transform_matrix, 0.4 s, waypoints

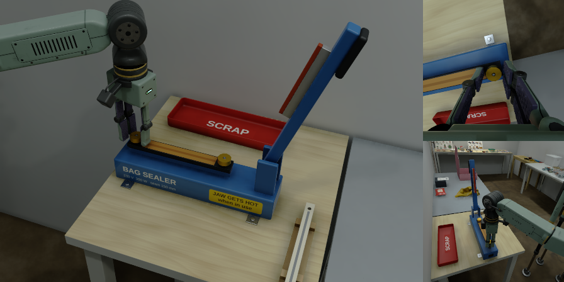R 677 -214 105, 0 0 -100, 53 85 0, 36. Base. Camera -114 -377 736, 77 0 -63, 3 -100 3
matrix: -0.849 0.528 -0.001 0.677 0.528 0.849 0.000 -0.214 0.001 -0.001 -1.000 0.105; gripper: 0.036
base: 0.000 0.000 0.000

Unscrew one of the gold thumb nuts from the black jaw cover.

matrix: -0.490 0.872 -0.001 0.677 0.872 0.490 0.000 -0.214 0.000 -0.001 -1.000 0.105; gripper: 0.019
